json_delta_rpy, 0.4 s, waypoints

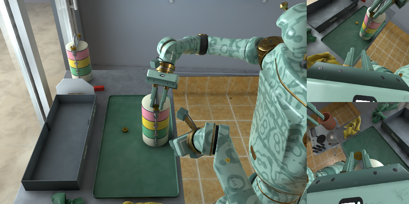R 516 -88 246, 24 65 -72, 94 -34 0, 23. L 457 102 261, 34 -62 -71, -88 -48 0, 22. Base. Camera 545 688 906, -2 -77 -64, -100 2 0

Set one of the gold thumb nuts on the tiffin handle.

{"right": {"position": {"x": 0.0, "y": 0.0, "z": 0.2}, "rotation": {"roll": 0.5, "pitch": -0.2, "yaw": 0.0}, "grip": 0.31}, "left": {"rotation": {"roll": 0.5, "pitch": 0.0, "yaw": -0.1}}, "base": {"forward": 0.0, "left": 0.1, "turn_left": 0.0}}
